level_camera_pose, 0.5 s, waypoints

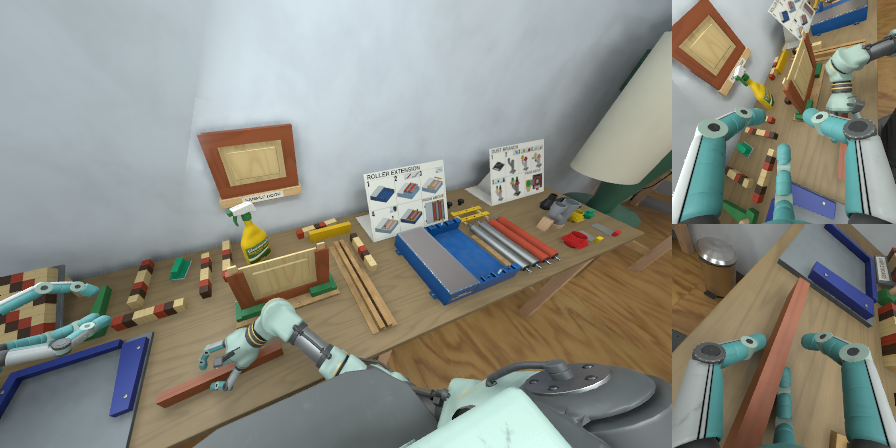R -314 674 201, -73 60 -33, -41 0 91, 47, tips 0 -32 147, 27 16 146, -27 16 147. L -416 361 196, 49 47 73, 83 0 -56, 49, tips 0 33 147, 28 -16 147, -28 -17 147. Base. Head -21 40. Camera 711, 0 64 77, 100 0 0
R422668300427560467459500591047t500500500i500500500m500500500 L396590299549547573583500444049t500500500i500500500m500500500 B500500500 E500500

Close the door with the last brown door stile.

R422668300427560467459500591029t500509500i493496500m509495499 L396590299549547573583500444050t500501500i500500499
